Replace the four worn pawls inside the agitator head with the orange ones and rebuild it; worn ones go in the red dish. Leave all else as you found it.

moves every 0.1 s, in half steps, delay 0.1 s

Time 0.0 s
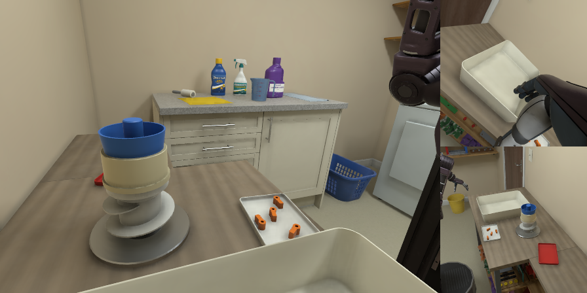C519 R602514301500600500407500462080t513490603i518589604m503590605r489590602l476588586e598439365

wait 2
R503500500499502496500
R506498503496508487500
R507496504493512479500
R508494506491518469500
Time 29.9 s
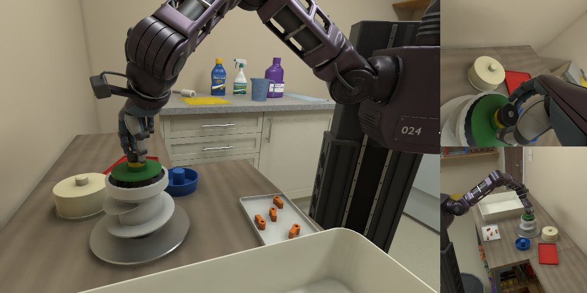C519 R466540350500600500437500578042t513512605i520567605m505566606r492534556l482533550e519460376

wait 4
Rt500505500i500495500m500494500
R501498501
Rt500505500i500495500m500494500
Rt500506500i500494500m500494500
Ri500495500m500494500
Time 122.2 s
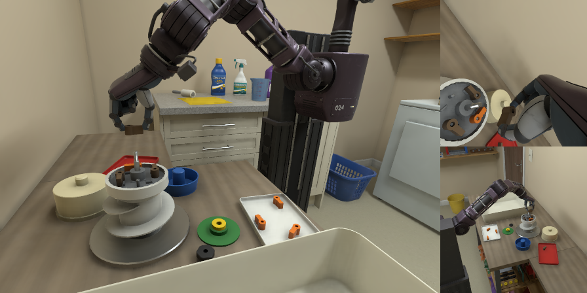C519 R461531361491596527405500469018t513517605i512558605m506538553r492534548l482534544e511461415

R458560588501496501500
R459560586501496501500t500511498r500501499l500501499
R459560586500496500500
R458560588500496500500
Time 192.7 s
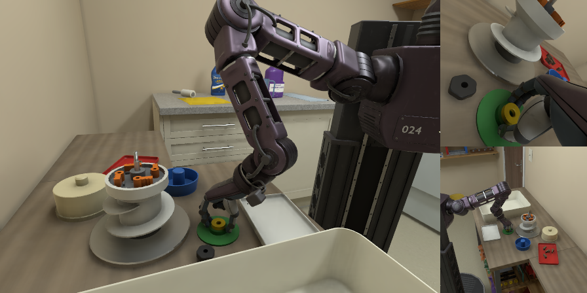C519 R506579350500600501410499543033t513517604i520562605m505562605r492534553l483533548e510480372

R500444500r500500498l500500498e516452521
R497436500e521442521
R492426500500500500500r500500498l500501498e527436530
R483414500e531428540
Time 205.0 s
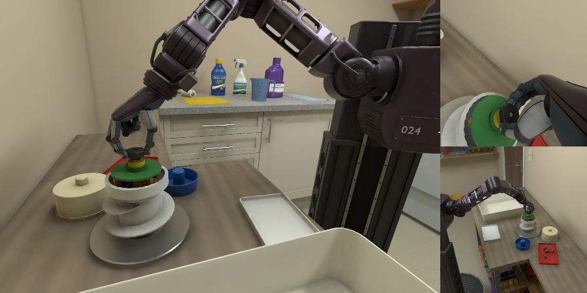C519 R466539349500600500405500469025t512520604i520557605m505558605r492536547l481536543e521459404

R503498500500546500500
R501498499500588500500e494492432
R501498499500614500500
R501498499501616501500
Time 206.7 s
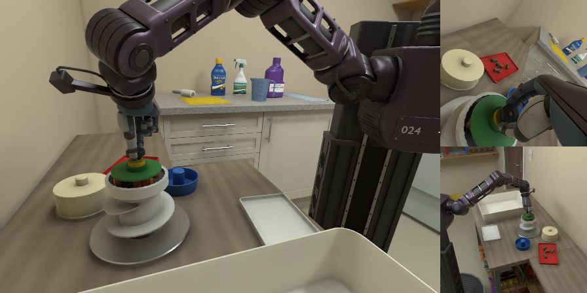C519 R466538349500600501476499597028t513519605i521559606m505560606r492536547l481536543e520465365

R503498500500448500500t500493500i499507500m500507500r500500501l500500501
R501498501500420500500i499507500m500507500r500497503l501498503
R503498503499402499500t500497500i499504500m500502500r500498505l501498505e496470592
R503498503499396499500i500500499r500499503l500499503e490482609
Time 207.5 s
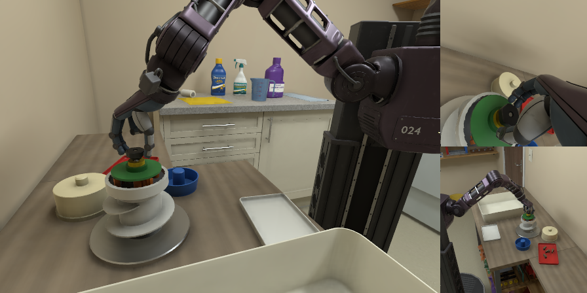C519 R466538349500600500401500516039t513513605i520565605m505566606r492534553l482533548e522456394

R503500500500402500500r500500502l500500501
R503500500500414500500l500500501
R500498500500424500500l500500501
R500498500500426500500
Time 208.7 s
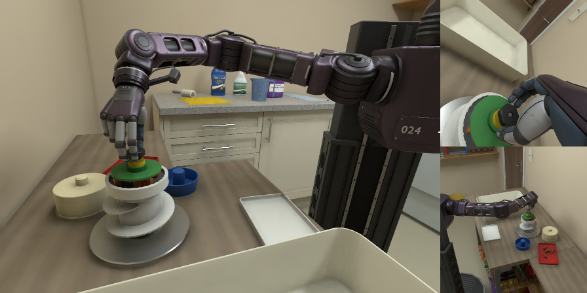C519 R466538349501600500517500401039t513513605i520565605m505566606r492534555l482533550e509495415

hold
R504500501501500501500
R503500500
hold
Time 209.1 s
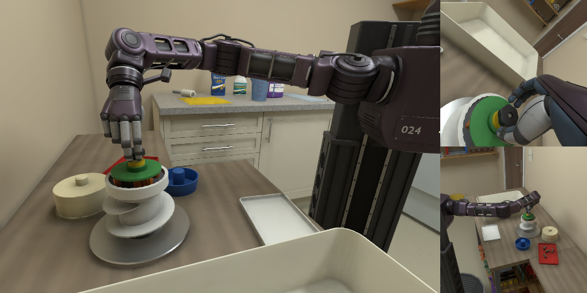C519 R466538349500600500523500403039t513513605i520565605m505566606r492534555l482533550e508495414

Rt500505500i500496501m500494500
hold
Rt500505500i500495500
Rt500505500i500494500m500494500
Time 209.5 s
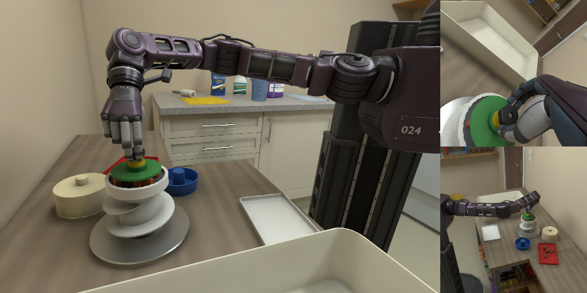C519 R466538349500600500522500403031t513517605i520561606m505560606r492534555l482533550e508495414

Rt500499500i500494500m500494500
Ri500495500m500499500
Rt500505499i500498499m500497499
Rt501515497i499495498m500494497r500500499l500501499
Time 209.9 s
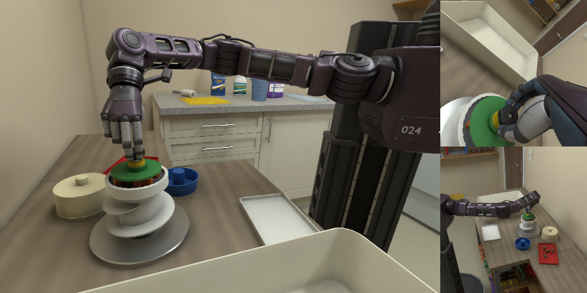C519 R466538349500600500522500403029t513516605i520557606m505558606r492534555l482533550e508495414

Rt502523494i499492497m500490496r500500497l501500498
Rt501518496i499493498m500492497
R501498499500524500500l501500498
R501500499501566501500r500500498l500500498
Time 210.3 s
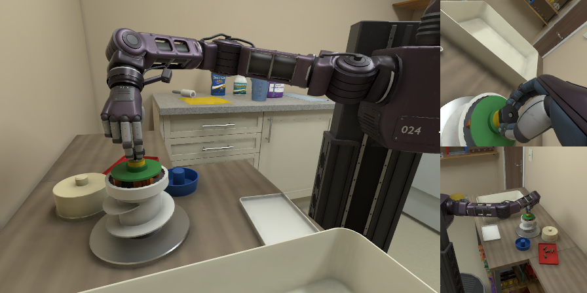C519 R466538349500600500511500401026t513518604i520557605m506558605r492534552l483533547e509494416

R501500499501596501500t501518495i499493498m499491497r500500498l500500498
R501500501500604500500t501520495i498491498m499490497r500500498l500500498e534414525
R500500500499602501500t502523493i498489497m499488495r500500498l500500498
R500498500499592501500t502522493r500500498
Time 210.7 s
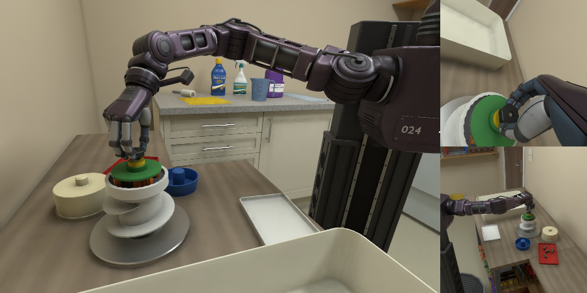C519 R466538349500600501444500417025t513519604i520557605m505558605r492534550l482533545e516478421

R500498500499584501500r500500498l500501498
R501498499500580500500e534394398
R504500499500580500500e525424404
R504500499500580500500r499501499l500501499e510466434
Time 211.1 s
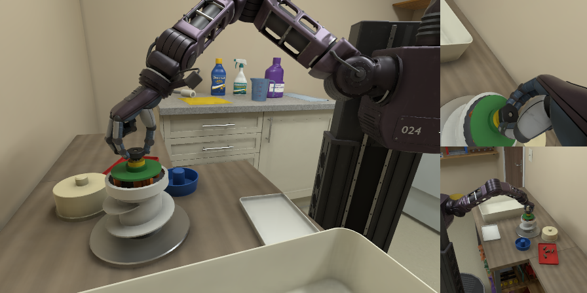C519 R466539349500600500409500459025t512520604i520557605m505559605r492534548l482534543e522457404

R503498500499590501500t502519495i499490497m500488496
R501498501500602500500t503521494i498489497m500487496
R501498499501610501500r500501499l500501500e494502412
R503498500501612501500m499487495
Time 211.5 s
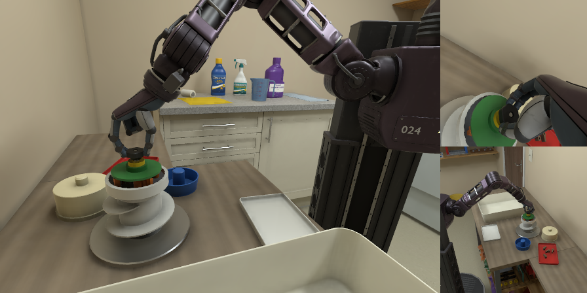C519 R466538349500600500402500520025t512519604i520557605m506558606r491535548l482535543e522455390

R503498500501612501500r500501499
R503500500500612500500e490532414
R503498500500612500500e493538411
R504498501500610500500e497544407
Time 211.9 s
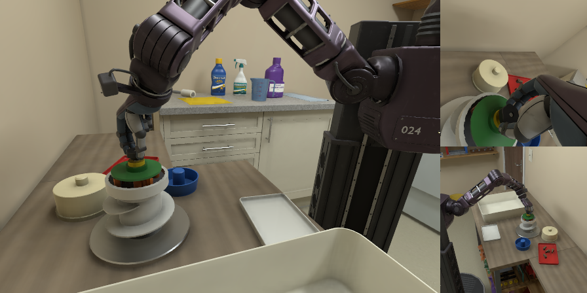C519 R466539349500600501445499584025t513520604i520557605m505558605r491536547l482535543e520461372

R504500499499580501500e500536429
R506498497499538501500
hold
hold
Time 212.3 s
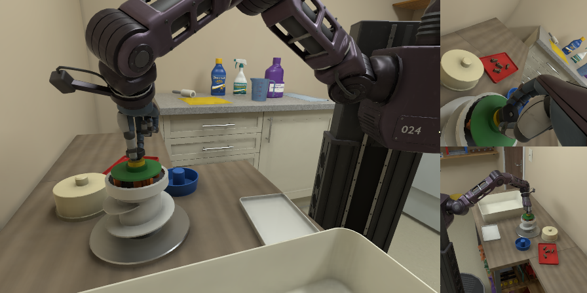C519 R466539349500600500479500598025t514520604i520558605m505559605r491536547l482535543e521465363

R504498499500496500500t501519494i499489497m500488496
R504498499500490500500t500509498i500495499m500495498
R504498499499476499500t500499500i500501500m500501500
R503498500499460499500t500497500i499502500m500502500
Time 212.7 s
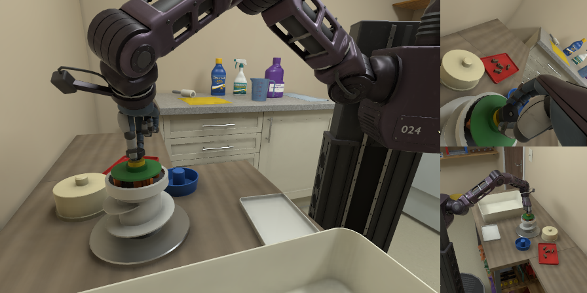C519 R466539349500600500473500596027t514520604i520559606m505560606r491536547l482535543e521464364

R503500500500432500500t499495500i499504500m500504500
R501500501500408500500t499493500i500506500m500506500r500499502l500500501e500468576
R503498500500396500500t499495500r500498505l500498504e493474600
R503498500499394499500i500503500m500502500r500500504l500499503
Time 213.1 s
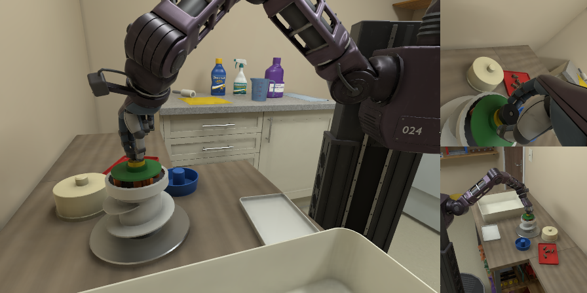C519 R466538349500600500419500559040t513513604i520566606m505566606r492534550l482534545e522458377

R503498500500394500500t499500500r500499502l501498504
R503500500500394500500i500499500r500500502l500500502e504492586
R503500500500396500500
R503500500500396500500l500500501
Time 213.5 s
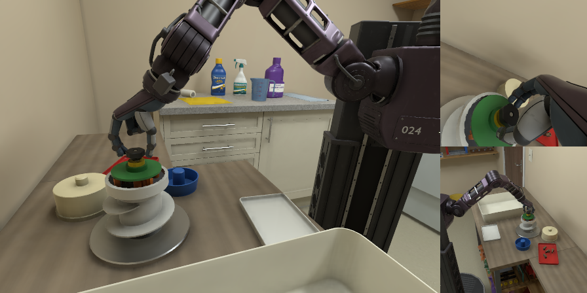C519 R466539349500600500400500497039t513513604i520565606m505566606r492534552l482534548e522456395

R503500500500408500500r500500502l500500501e496516566
R501500499500420500500
R500498500500428500500r500500502l500500501
R500498500500426500500
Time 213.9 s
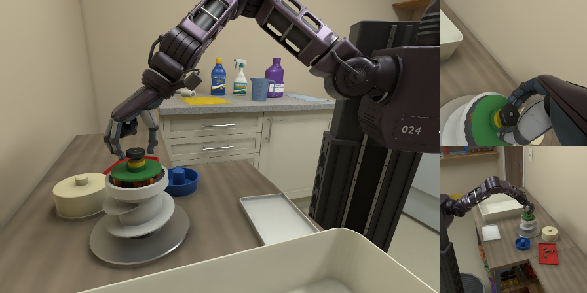C519 R466539349500600500419500442039t513513604i520565606m505566606r492534554l481534549e520461409

R500498500500420500500r500500501l501500501
R501500499500412500500
R503500497501402501500
R504498496501394501500l500499501
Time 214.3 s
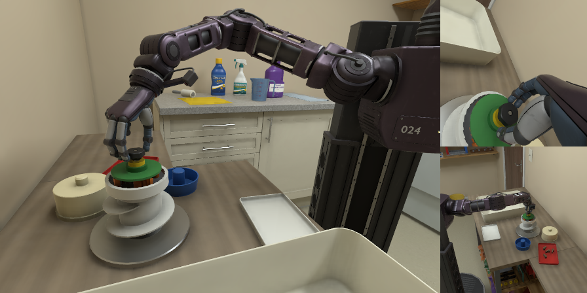C519 R466539350501600500465501406039t513513604i520565606m505566606r492534555l482534549e514483422

R504498496500392500500
R503498497499416501500
R503498497499454501500
hold
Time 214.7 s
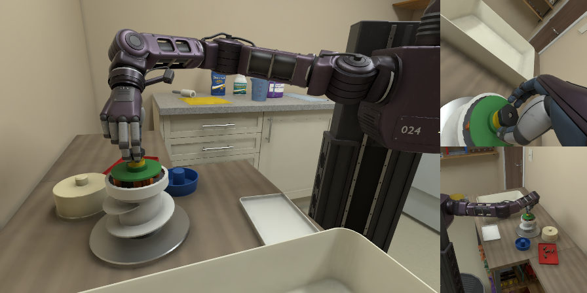C519 R466539349500600499522499403039t513513604i520565606m505566606r492534555l482533550e508495415

hold
hold
hold
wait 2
R501498501
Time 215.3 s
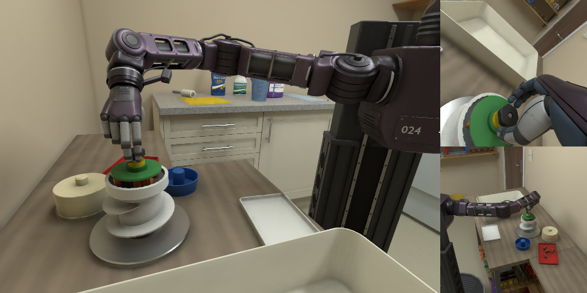C519 R466539349500600500522500402039t513513604i520565606m505566606r492534555l482533550e508495414

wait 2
R501500499
hold
Rt500505500i500494500m500494500
hold
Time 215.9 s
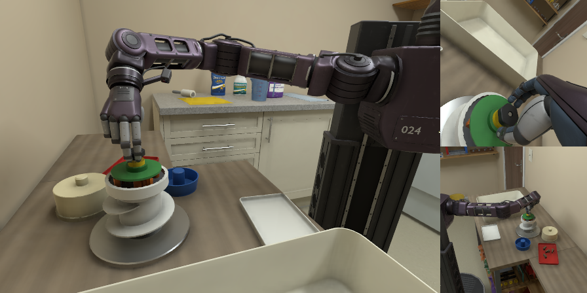C519 R466539349500600500522500402038t513514604i520564606m505565606r492534555l482533550e508495414

Rt500505500i500494500m500494500
Rt500504500i500493500m500494500
Rt500499500i500493500m500494500
Rt500504499i500497499m500497499
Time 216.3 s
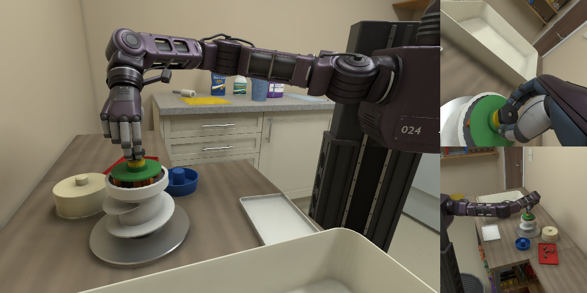C519 R466538349500600500522500402028t513517605i520558606m505558606r492534555l482533550e508495414

Rt501513497i499494498m500495497r500500499l501501498
Rt502523494i498491497m500492496r500500497
R501498501500506500500t502524493i498489497m500490496
R503498500501544501500i498487496m500489496l500500498
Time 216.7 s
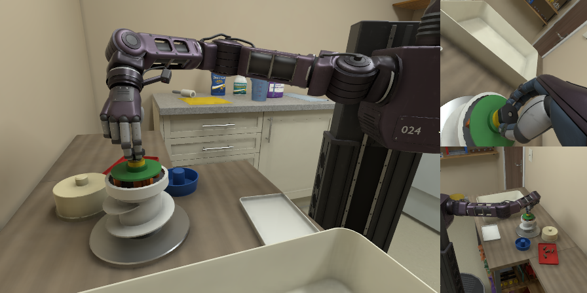C519 R466539349500600500521500402026t513519604i520558606m505558605r492534553l482533548e509495415

R503500500501584501500r500500498l500500498
R503498500500602500500r500500498e534426540
R501500501500602500500r500500498l500500498
R500498500500596500500
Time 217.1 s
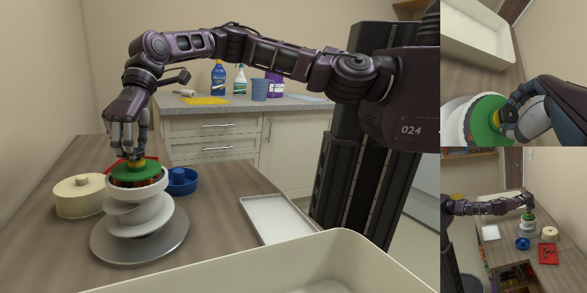C519 R466539350500600501459501409025t512520604i521557606m506558605r492534551l482533546e515481422

R501498501499588501500r500500498l500501498e532380439
R503498500499582501500
R503498497500578500500e532402391
R503500497500580500500r500501498l500501498e518448417
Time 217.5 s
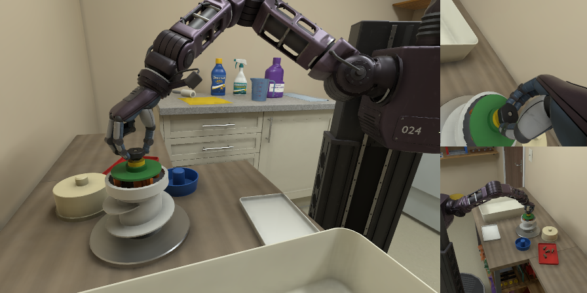C519 R466539349501600501412501453025t512519604i520557605m506558605r492534549l482534544e522458405

R503498497499584501500
R503498500499596501500
R501498499501606501500t505522494r500501499e489508435
R501498499501610501500
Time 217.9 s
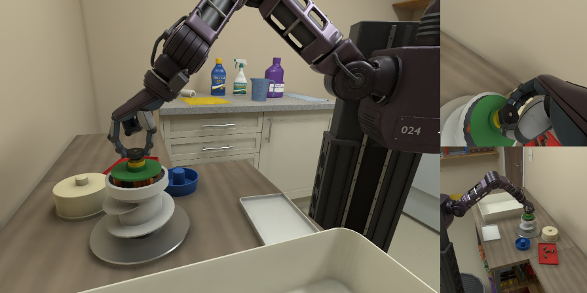C519 R466539349500600501400500510025t511519604i520557605m506558605r492535547l482535543e522455392

R501498499499612501500
R503498500499612501500e487526417
R503498500500612500500t506523493m499489496e490532411
R503498500500612500500e498538400
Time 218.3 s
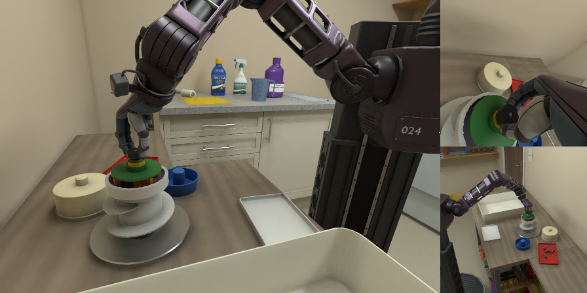C519 R466539350500600501445499583025t512519604i520557605m505557605r492536547l482535543e520460376

R503498497500600500500e501542408
R501498496499558501500
R500498497497520500500
R501498499
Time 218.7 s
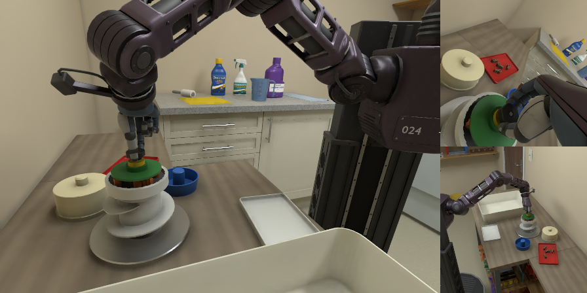C519 R466539350500600500478500598025t513520604i520557605m505558605r492536547l482535543e520466364

hold
R501498499500500500500t503520494i498488496m500490496
R501498499500498500500t501509498i499494499m500495499
R501498499500496500500t500499500i500501500m500501500
R501498499499484501500t500497500i500502500m500502500
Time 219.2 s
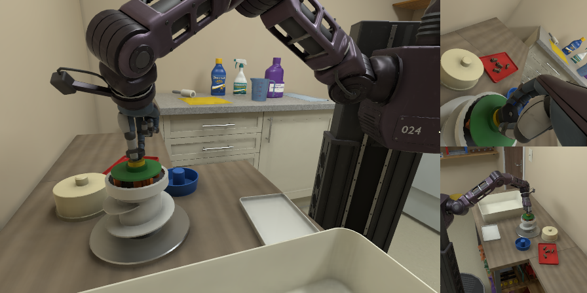C519 R466539349500600501477499597026t513519604i520558606m504558606r492536547l482535543e520465364

R501498499499468501500t500495500i500504500m500504500e508480511
R500498500500440500500t500493500i500507500m500507500r500499502l500500501
R501498501501414499500t500496500m501506499r500498505l500500503e506464559
R503498503499400499500i500503499m501503499r500500504l500499503e493472595
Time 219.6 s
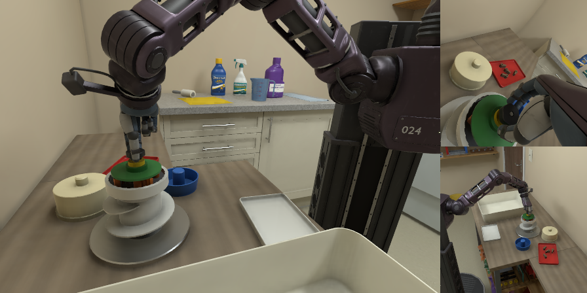C519 R466539349500600501449499586037t513514604i520564606m504564606r492535548l482535543e522459370

R501500501499396499500r500499503l501498505
R501500501500396500500m500499500r500500502
R503498500500396500500l500500502
R504498499500396500500r500500502l500500501
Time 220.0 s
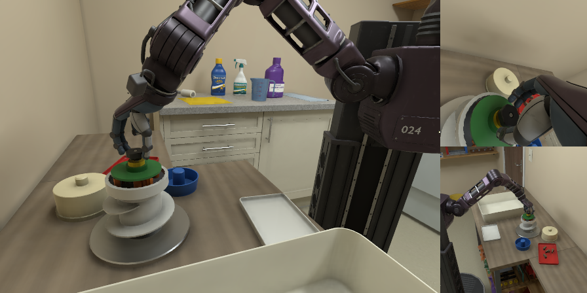C519 R466539349500600501404500529040t513513604i520565605m505566605r492534552l482533548e522456390

R503500500500398500500l500500501
R503500500500406500500r500500502l500499502e499516569
R501500499499416501500l500500501
R500498500500426500500r500500502l500500501
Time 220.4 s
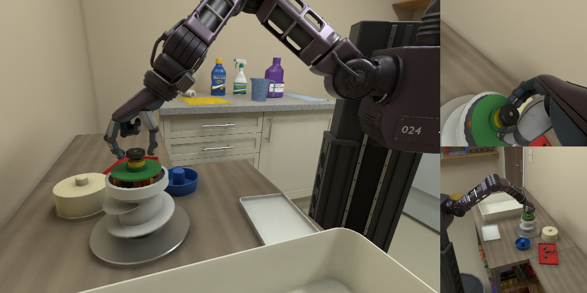C519 R466539349500600501408500461040t513513604i520565605m505565605r492534554l482533550e521458405

R500498500500426500500
R499498501500422500500
R503500500500416500500
R503500497501404501500
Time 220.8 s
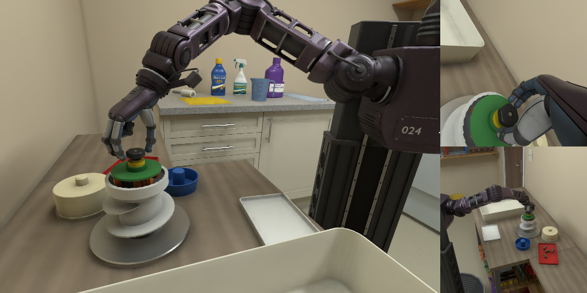C519 R465539350501600500445500416040t513513604i520565605m505565605r492534556l482533550e516476421

R504498496501396501500
R503498494500394500500
R503498497499406501500
R503498497499442501500
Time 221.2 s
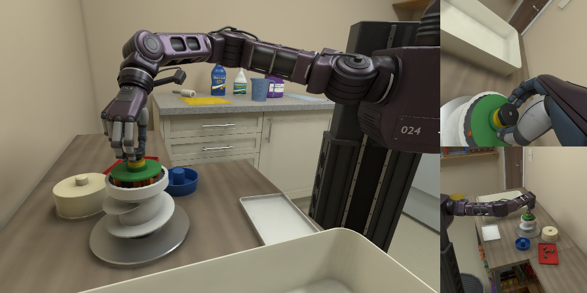C519 R466539349500600500512500401040t513513604i520565605m505565605r492534556l482533550e509494416

hold
hold
R503500503501500501500
hold
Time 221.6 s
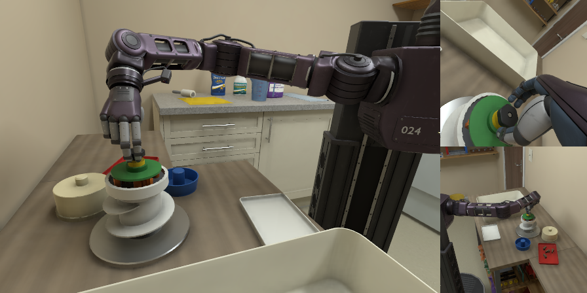C519 R466539349500600499522499402040t513513604i520565605m505565605r492534556l482533550e508495414

Rt500502500i500498500m500498500
Rt500505500i500495500m500495500
hold
Rt500504500m500495500
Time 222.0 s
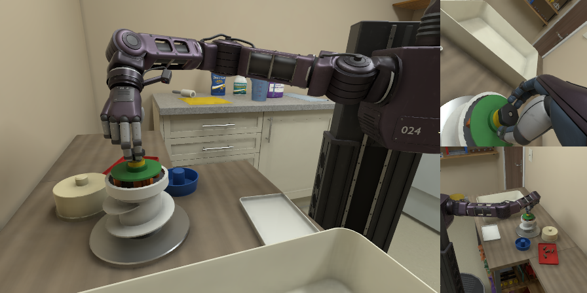C519 R466539349500600500522500403032t513516604i520562605m505561605r492534556l482533550e508495414

Rt500504500i500496500m500495500
Rm500495500
Rt500499500i500496501m500501500
Rt500502499i499501500m500499499
Rt501511498i499497499m500495498r500500498l500500499
Rt501518496i499494498m500491497l501500498
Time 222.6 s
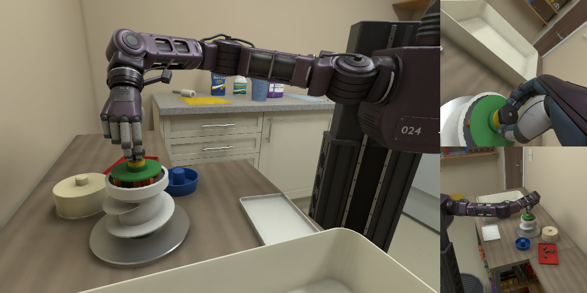C519 R466539349500600500522500403028t513518604i520559605m505559605r492534555l482533550e508495414

Rt501516497r500500497
R501498499500532500500i499493499l501500498
R501498499503574500500m500491498r500500498l500500498
R503500500501600501500m500492498r500500498l500500498e533430544
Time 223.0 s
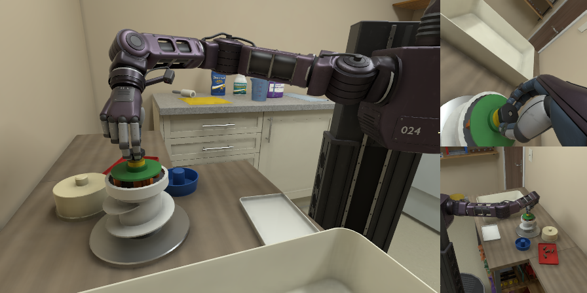C519 R466539350500600501499501400026t513520604i520559605m505558605r492534553l483533548e511491419

R501500499499604501500t501516496i499492498m500491497r500500498l500500498
R501500499499600501500t502519494i498491497m500490496r500500498l500500498
R501498499499590501500t502521493i498490497m499488496r499500498e531384452
R501498499500582500500m499489496r499500498l500501498
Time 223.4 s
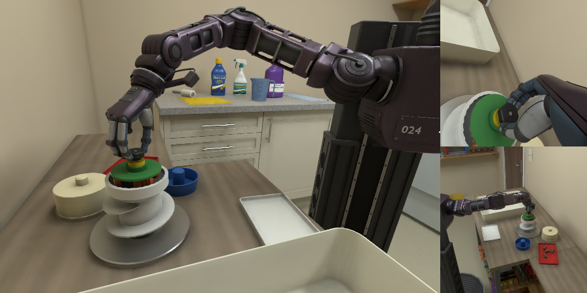C519 R466539350500600501436500423025t513520604i520558605m505558605r492534550l482533545e517471418

R501498499499580499500t501518495i499491498m499490497r500500498e534394392
R503500497497580500500t501520494i499490498m500489496r500501498l500501498e523434409
R503500497499580501500t501519495i499491498m500491497
R501498499499592501500t502517496i498493498l500501499
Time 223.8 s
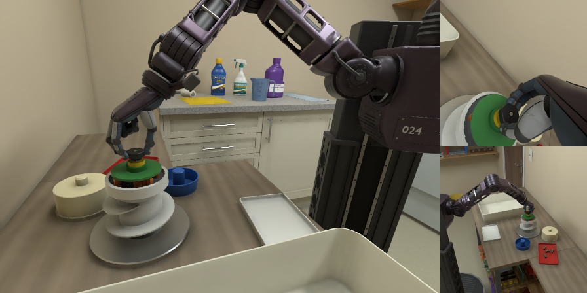C519 R466539349500600500405500469025t511520604i521558605m505558605r492534548l482534543e522456400

R500498500500604500500t504519495i498492498r500501499
R501498499500612500500t504520494i498491498m500490496
R501498499499612501500t504522493m500489496r500501499e491516412
R501500499499612501500
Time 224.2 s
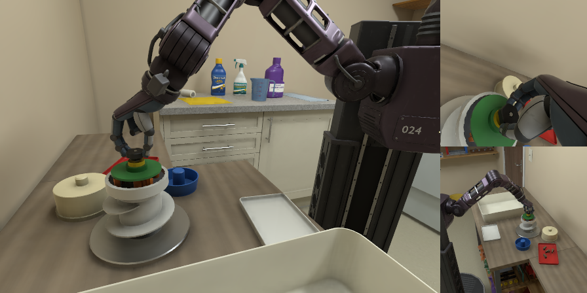C519 R466539349500600500409500542025t511519604i520558605m505558605r492535547l482535543e522456384

R501498499500612500500e491534412
R500498500500614500500e490542414
R501500501500606500500e496546411
R503500500499572499500
